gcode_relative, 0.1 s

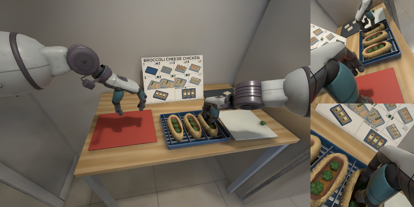R 635 -351 919, 1 0 -100, 100 1 1, 8, tips 21 39 153, 23 81 155, 9 55 81. L 639 35 1029, -1 1 -100, -29 96 1, 67, tips 22 -14 153, 30 -101 155, 6 -102 155. Base. Camera 232 -13 1368, 78 -11 -61, -14 -99 0

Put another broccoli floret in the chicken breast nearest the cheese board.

T1 G91 G1 X-1.4 Y-0.6 Z0.9 A-0.3 B-2.0 C0.0 S0.0
T1 M100 (thumb) 0.0 -2.0 1.1
T1 M100 (index) -0.7 1.8 0.2
T2 G91 G1 X0.0 Y0.0 Z0.0 A0.0 B0.0 C0.0 S67.6
